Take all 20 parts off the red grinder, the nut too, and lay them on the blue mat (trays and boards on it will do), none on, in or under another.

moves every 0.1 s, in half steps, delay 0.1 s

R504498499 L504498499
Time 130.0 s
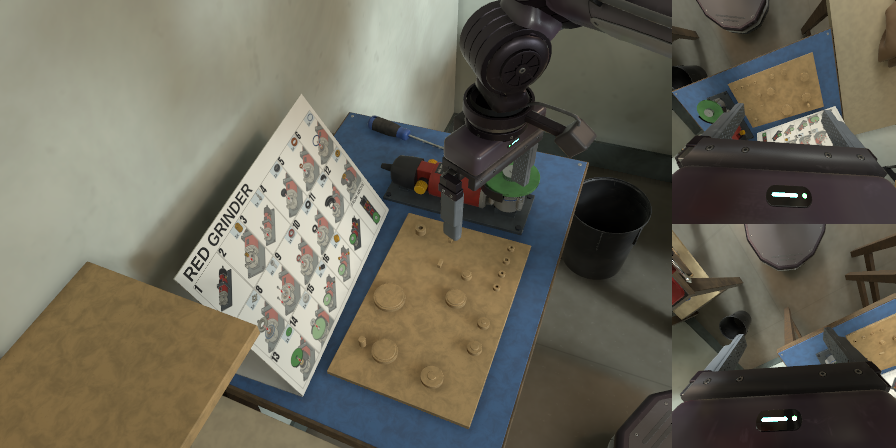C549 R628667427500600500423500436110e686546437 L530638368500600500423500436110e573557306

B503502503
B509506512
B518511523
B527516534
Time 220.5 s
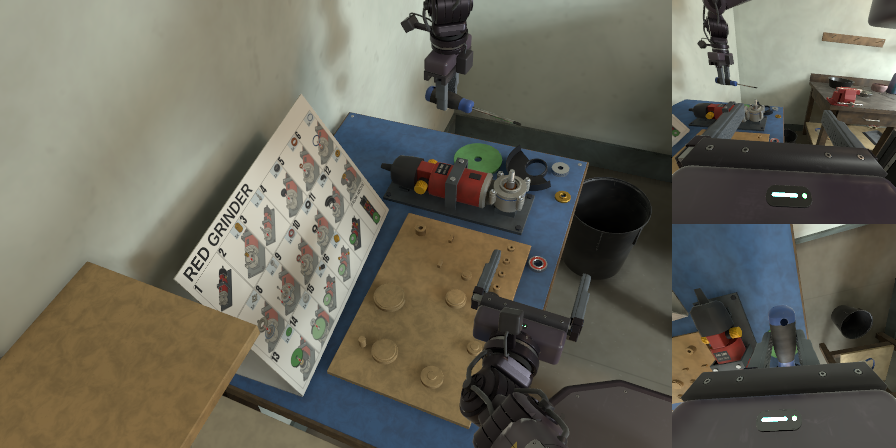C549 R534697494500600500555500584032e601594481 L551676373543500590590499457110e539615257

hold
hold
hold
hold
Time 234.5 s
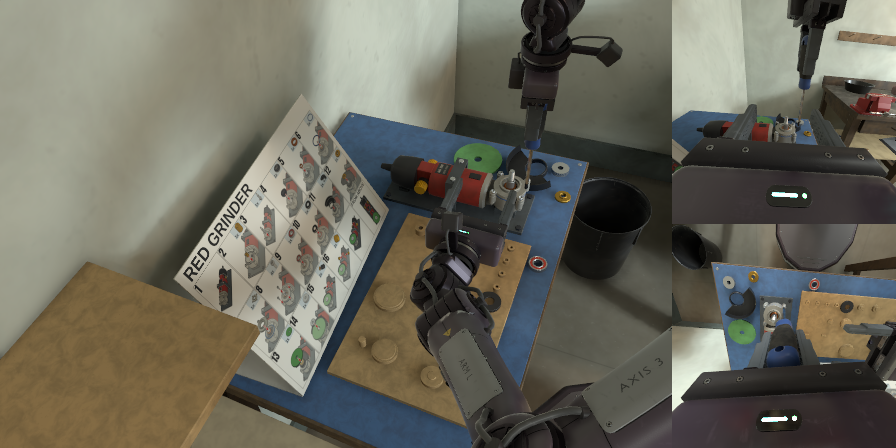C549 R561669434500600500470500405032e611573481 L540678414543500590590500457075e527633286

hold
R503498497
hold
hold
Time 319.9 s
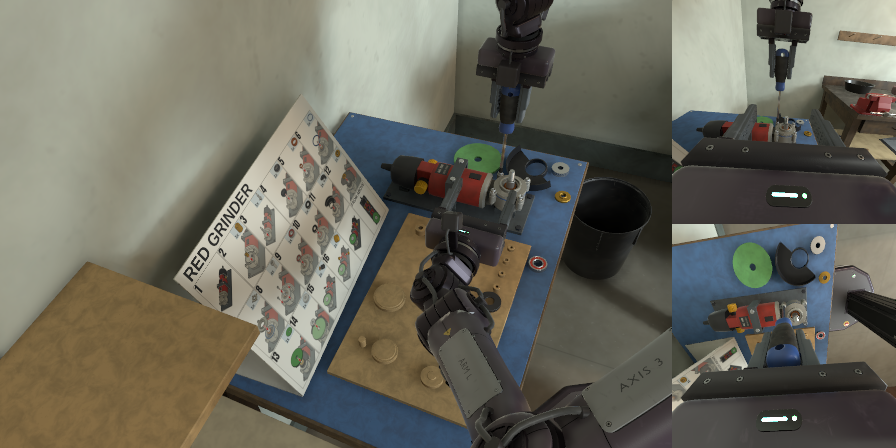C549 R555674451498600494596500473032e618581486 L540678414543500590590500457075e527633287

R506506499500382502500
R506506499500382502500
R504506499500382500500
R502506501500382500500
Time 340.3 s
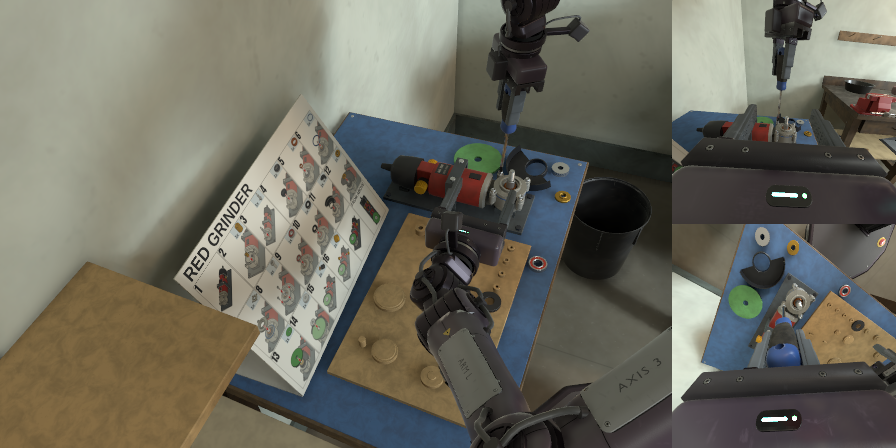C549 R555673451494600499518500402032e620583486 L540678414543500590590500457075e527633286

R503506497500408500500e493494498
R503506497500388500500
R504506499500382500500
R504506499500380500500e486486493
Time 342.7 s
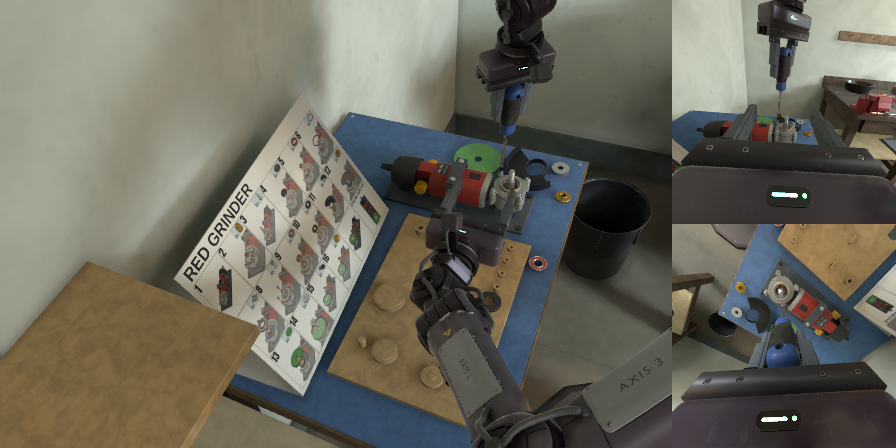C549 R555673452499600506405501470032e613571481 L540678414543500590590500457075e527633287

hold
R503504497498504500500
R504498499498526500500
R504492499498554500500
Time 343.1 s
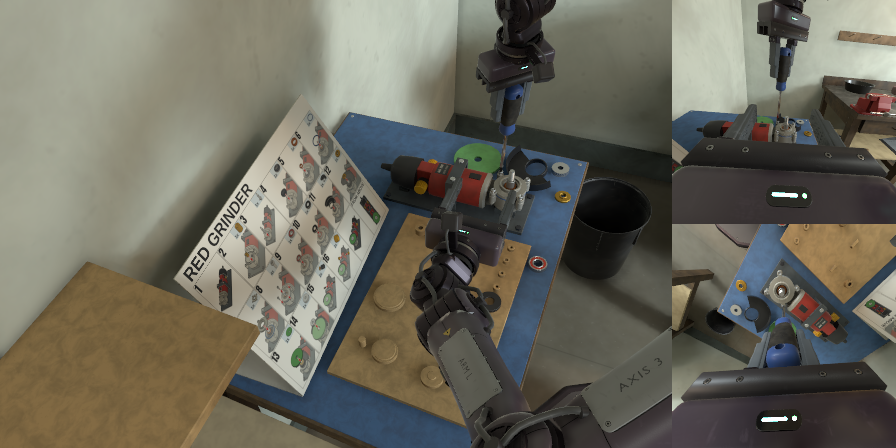C549 R555673452499600506404500473032e613571482 L540678414543500590590500457075e527633286

R505490497500584500500
R505492497500606500500
R503496497500614500500
R503500497500618500500e492514502
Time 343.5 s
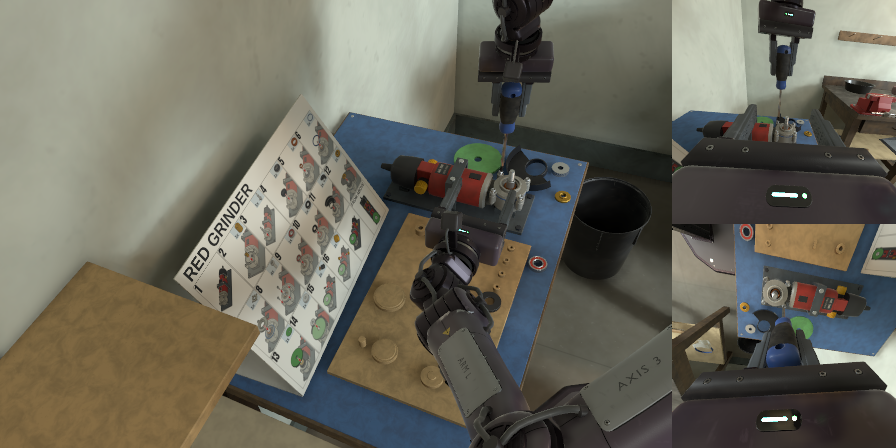C549 R556672452503600505408501540032e613574482 L540678414543500590590500457075e527633286

R501500498500618500500
R501498498500616500500
R503498497500616500500e501516504
R503498497502618500500e502500501
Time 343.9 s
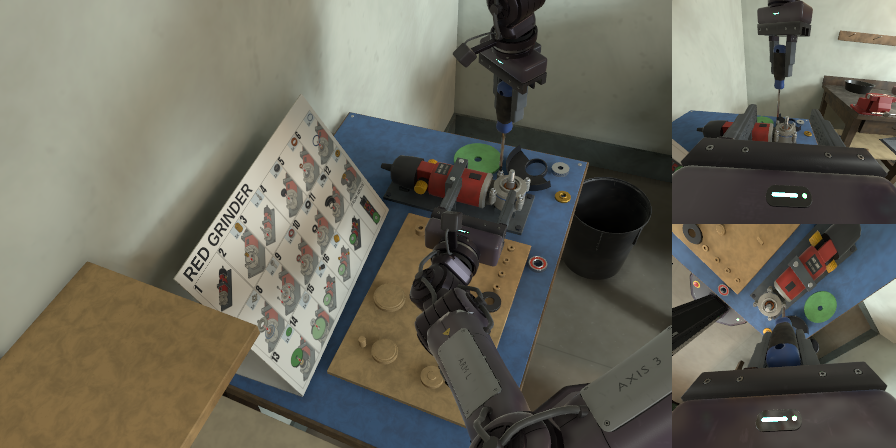C549 R556672451506600500473501596032e613578484 L540678414543500590590500457075e527633286

R501498498502618500500e502494500
R501498496500616500500
R501498496500616500500
R501500498500616500500e512512505
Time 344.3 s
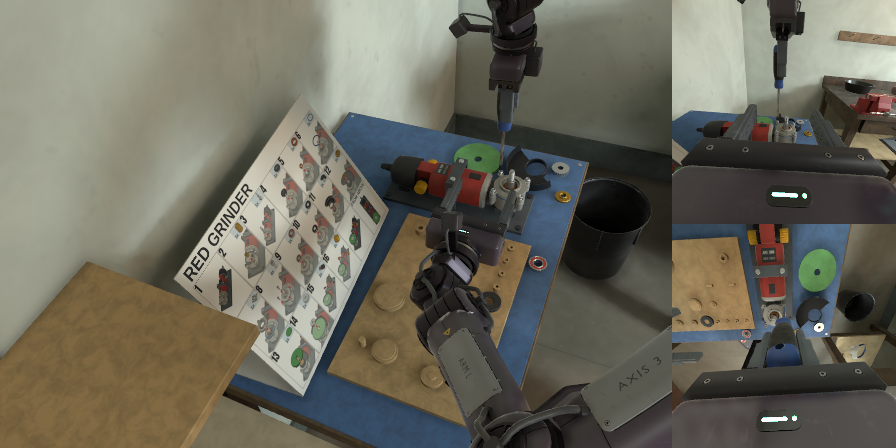C549 R556672451504600496559501581032e616579485 L540678414543500590590500457075e527633286

R500498500502618500500
R500498498502618500500
R501498496500616500500
R501498498500616500500e509510504
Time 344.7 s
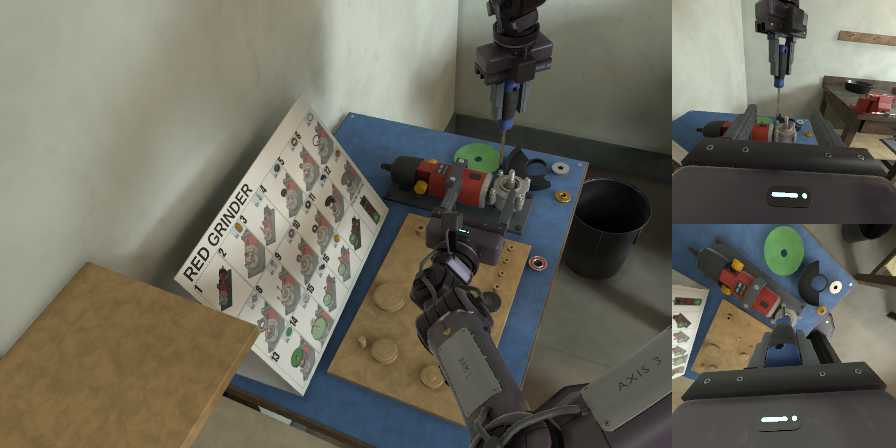C549 R555672451500600494600500505032e619582486 L540678414543500590590500457075e527633286

R500498500500618500500e504498501
R500498500500618500500e500492498
R500498498500618500500
R501500498500612500500
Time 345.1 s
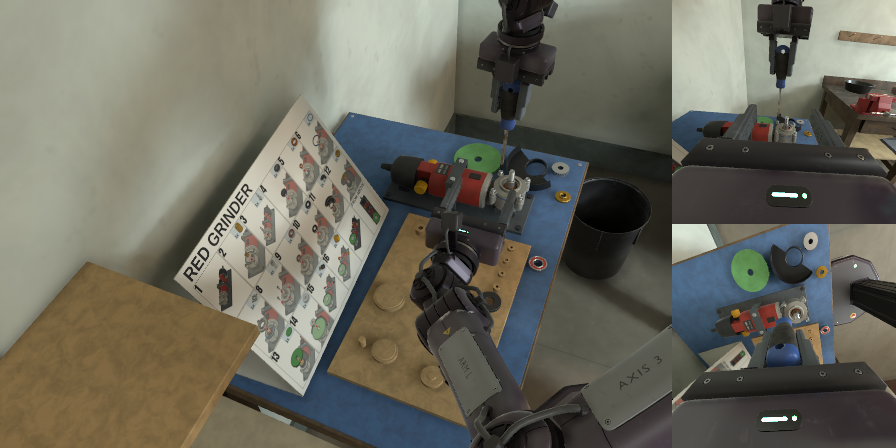C549 R555672451496600496567500425032e621582486 L540678414543500590590500457075e527633287

R502502500500582500500e494506500
R502506500500550500500
R502506500500524500500
R504508499500498500500
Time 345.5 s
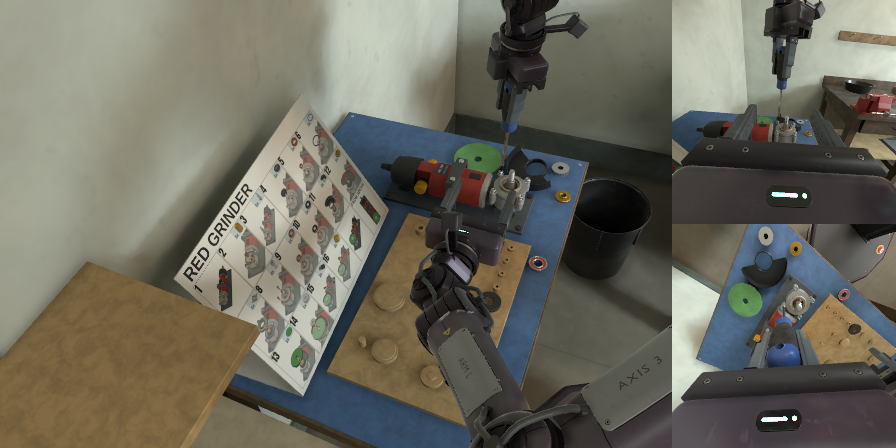C549 R555673451494600499518500402032e620583487 L540678414543500590590500457075e527633287

R503506497500452500500
R503506497500408500500e493492496
R503506497500386498500
R504506499500382500500
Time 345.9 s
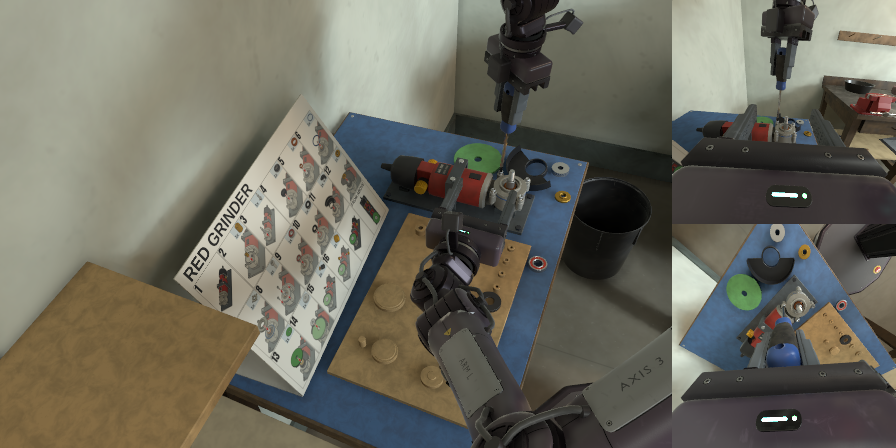C549 R555673451495600497560500420032e620582486 L540678414543500590590500457075e527633287

R504506499500382500500e486488495
R504506499500382500500
R504506499500382502500
R506506499500382502500e482486492
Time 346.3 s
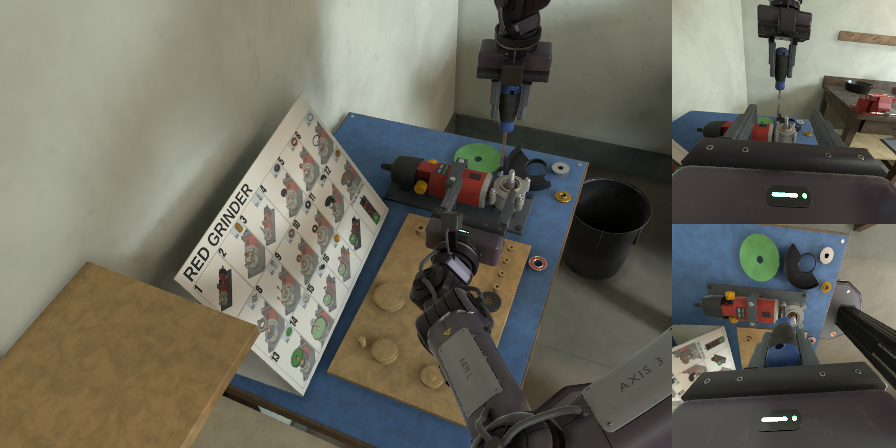C549 R555673451500600494600500495032e618579485 L540678414543500590590500457075e527633287

R504506499500382502500
R504506499500382502500
R502506500500382502500
R502506501500382500500
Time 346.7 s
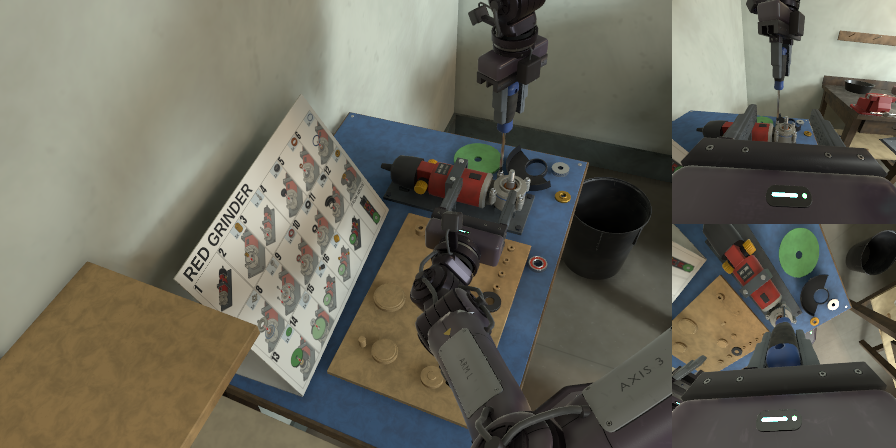C549 R556673451504600496567500574032e614576483 L540678414543500590590500457075e527633287

R502506501498382500500
R502506501499382502500
R502506500499382502500e487482489
R502506500498382500500
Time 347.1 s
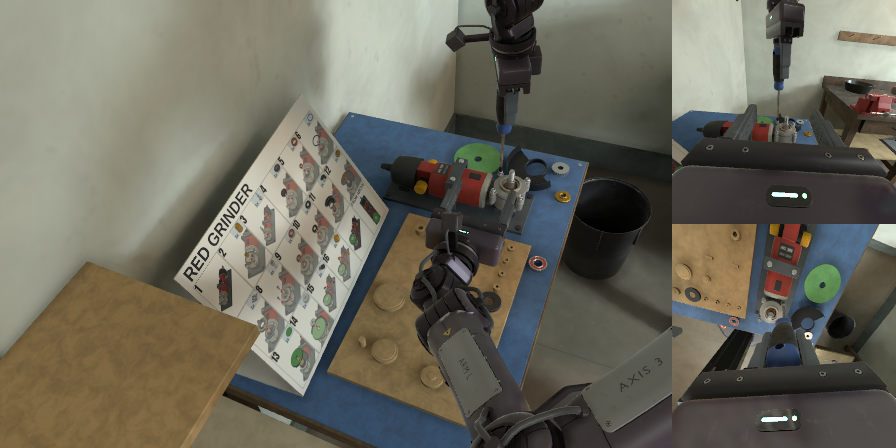C549 R556673451506600501486500599032e611572481 L540678414543500590590500457075e527633287

R502506500498382500500
R502506500498382500500e498498499
R501506498498382500500
R501506498498382500500e502502501
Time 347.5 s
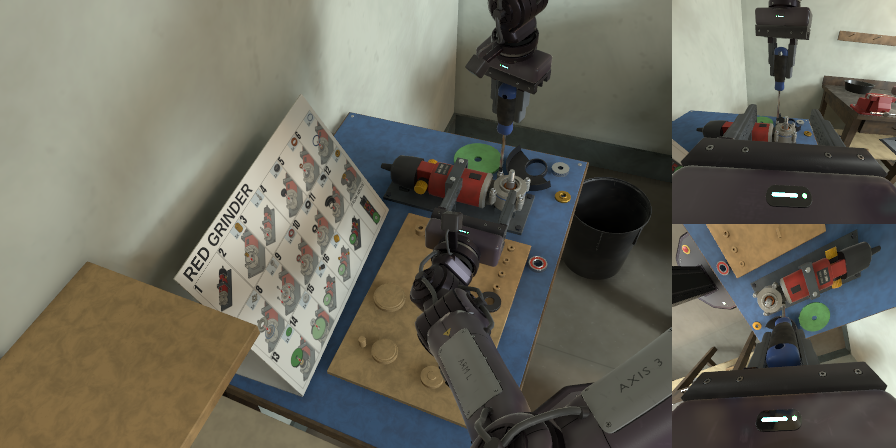C549 R555673452503600505415500552032e611570480 L540678414543500590590500457075e527633287

R501506498498382500500
R501506498498388499500
R501506498498430499500
hold
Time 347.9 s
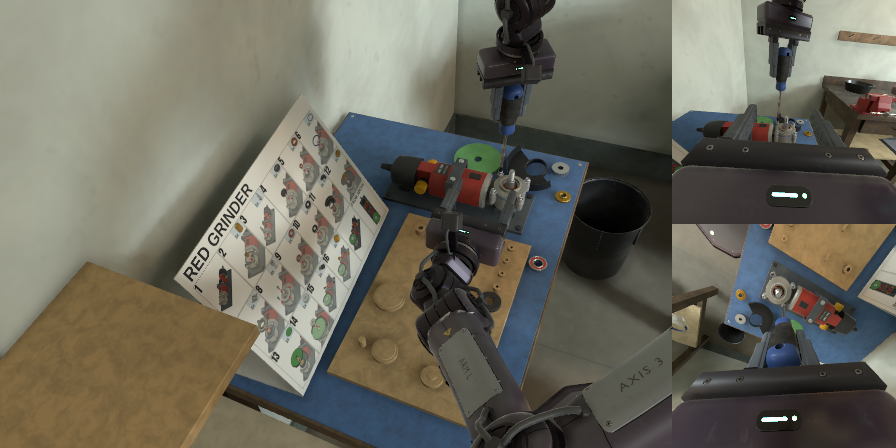C549 R555673452499600506403500474032e612569481 L540678414543500590590500457075e527633287

R503506497498494500500
hold
hold
R504494499500504500500
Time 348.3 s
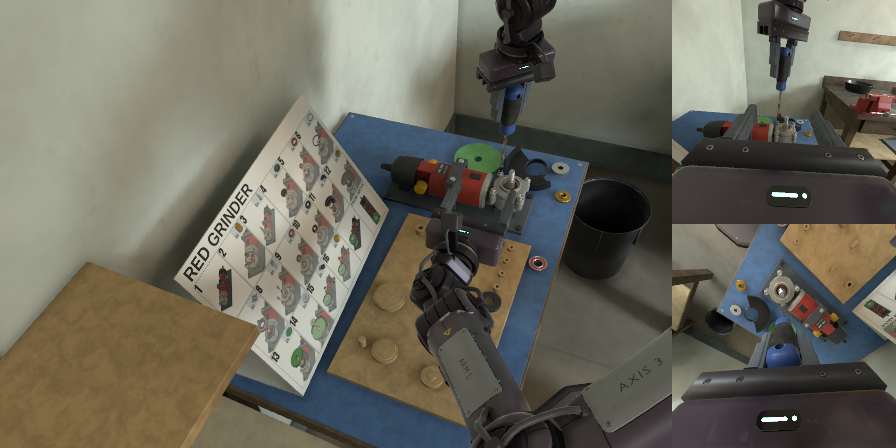C549 R555673452498600506405500469032e613569481 L540678414543500590590500457075e527633287

R504486499500518500500
R503484497498554500500
R503488497500592500500
R505494497500608500500
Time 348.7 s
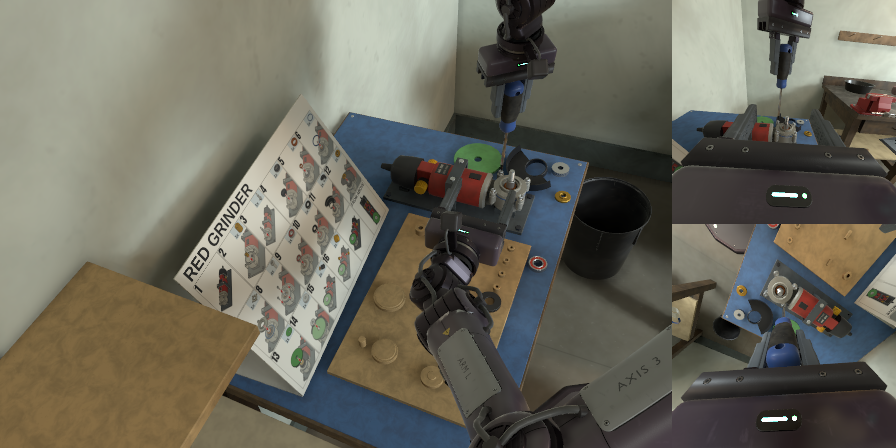C549 R555671452500600505400500499032e613570481 L540678414543500590590500457075e527633286

R507498496500610500500
R509498496500612500500e494512501
R511500493500612500500e499510502
R514500490500612500500
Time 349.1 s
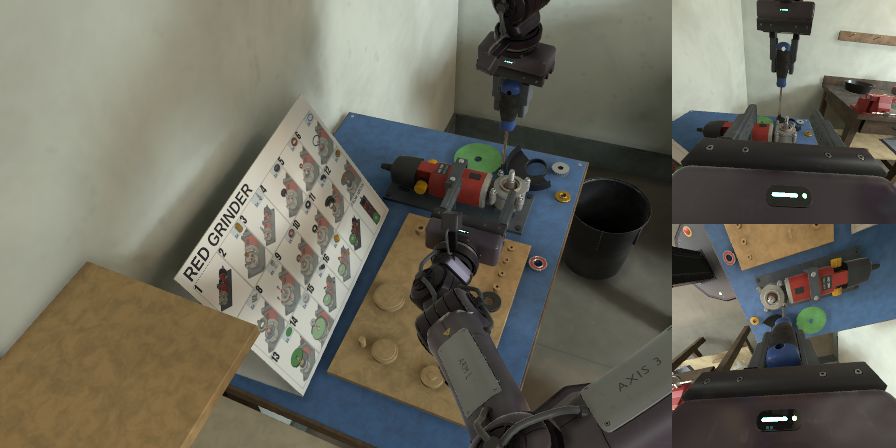C549 R557671451505600503433501574032e613573482 L540678414543500590590500457075e527633286

R516500492500612500500
R518500491500612500500
R518500489500610500500e515516509
R518500489502610500500e517510508
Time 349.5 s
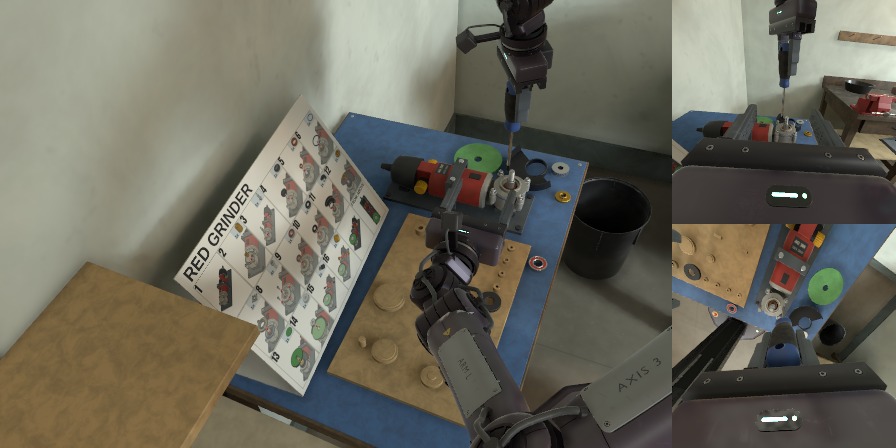C549 R560671449505600498511501599032e617577485 L540678414543500590590500457075e527633286

R517500487502612500500e519516510
R518500489500612500500e523518509
R518500489500612500500e522512507
R516500490500612500500e520512505
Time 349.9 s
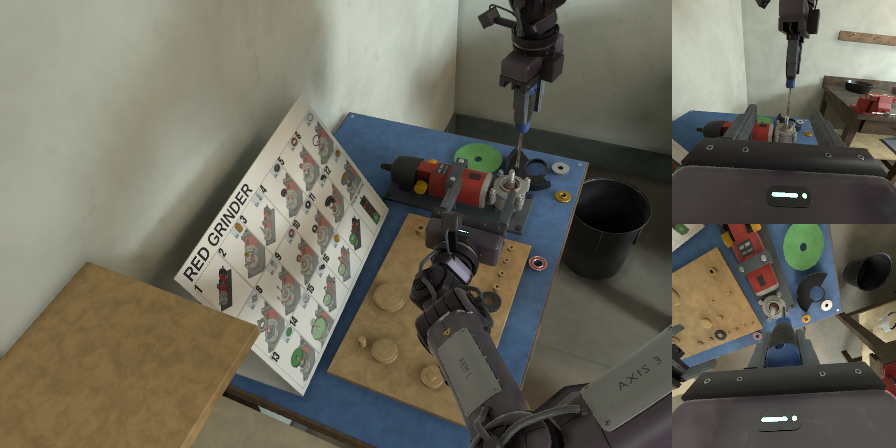C549 R563671447503600495582500557032e623580486 L540678414543500590590500457075e527633287

R514500490500612500500e520514505
R513500493500612500500e517512504
R509498494500610500500e513510503
R507498496500610500500e509506502
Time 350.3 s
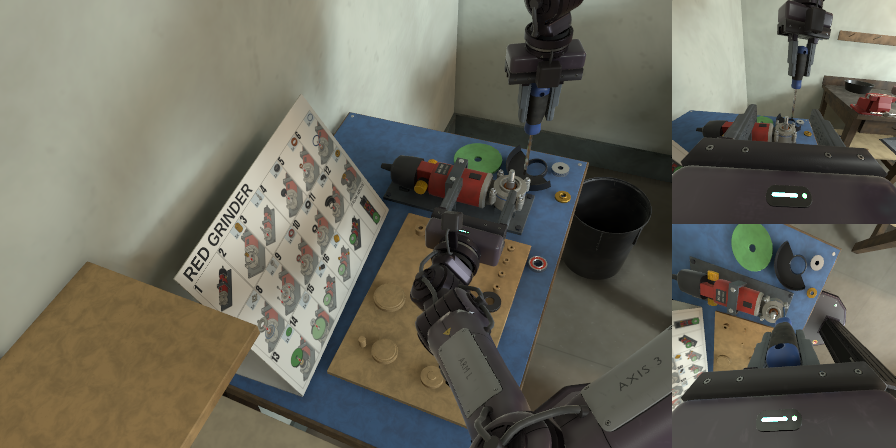C549 R566671446498600495597501475032e628583487 L540678414543500590590500457075e527633286

R505500497500612500500
R501500498500612500500e496498499
R500498500500612500500e491490498
R500496500500612500500
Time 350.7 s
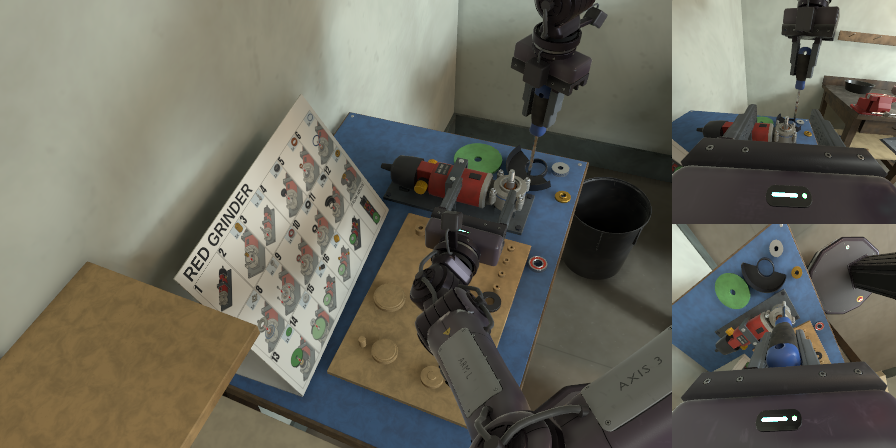C549 R566672446494600498546501411032e628583488 L540678414543500590590500457075e527633287

R504498499500612500500e487494497
R504500499500610500500
R502498500500604500500
R502498500500566500500
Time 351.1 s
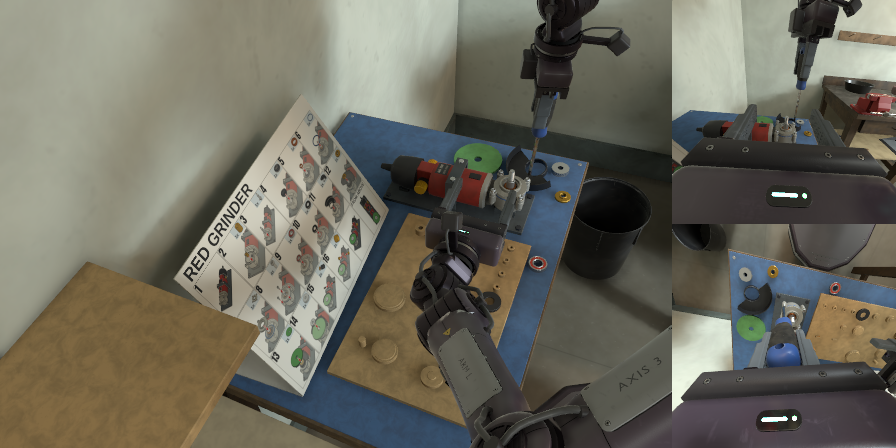C549 R566672446495600503464500407032e625583487 L540678414543500590590500457075e527633286

hold
hold
hold
R500502498500496500500
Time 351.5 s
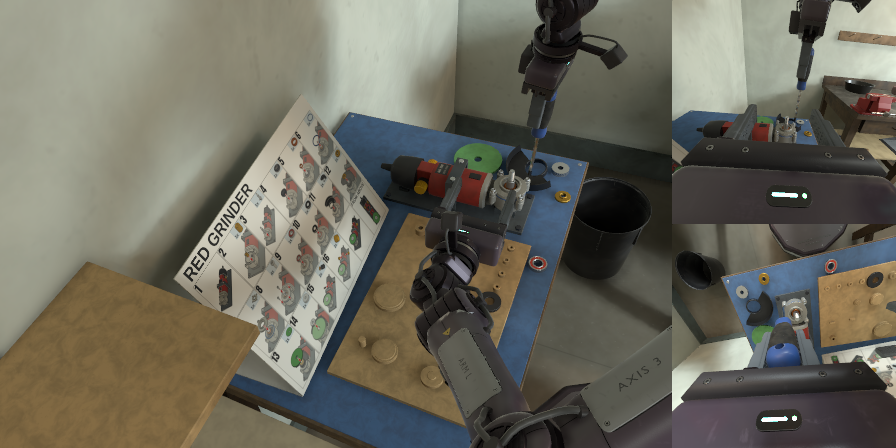C549 R567672446496600503447501415032e625583487 L540678414543500590590500457075e527633286

R499506496500494502500
R499508496
R501508498
R502508500
